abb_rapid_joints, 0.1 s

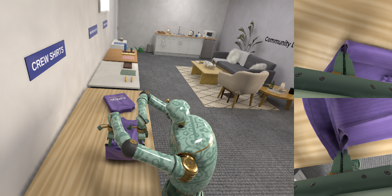R joints 128 19 -94 120 138 -94 118, 384 -11 936, -2 7 -100, 15 -99 -7, 3. L joints 124 5 -102 72 136 -109 109, 593 19 936, 12 12 -99, 16 -98 -10, 4. Torso joints 181. Base. Camera 336 878 1781, 4 -89 -46, -99 -9 9
T_ROB_R: MoveAbsJ [127.8,19.4,-93.5,119.8,138.5,-94.4,117.9], vmax, fine, tool0;
T_ROB_R: g_MoveTo 3.4;
T_ROB_L: MoveAbsJ [124.4,4.9,-101.5,72.1,136.1,-109.5,109.5], vmax, fine, tool0;
T_ROB_L: g_MoveTo 3.5;
Set_torso [181.0];
Set_base [0.0,0.0,0.0];

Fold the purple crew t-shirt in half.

T_ROB_R: MoveAbsJ [127.4,19.8,-93.4,119.9,138.3,-94.1,117.6], vmax, fine, tool0;
T_ROB_R: g_MoveTo 0.5;
T_ROB_L: MoveAbsJ [124.4,4.6,-101.6,71.9,136.3,-109.7,109.5], vmax, fine, tool0;
T_ROB_L: g_MoveTo 0.0;
Set_base [6.3,-42.6,0.0];
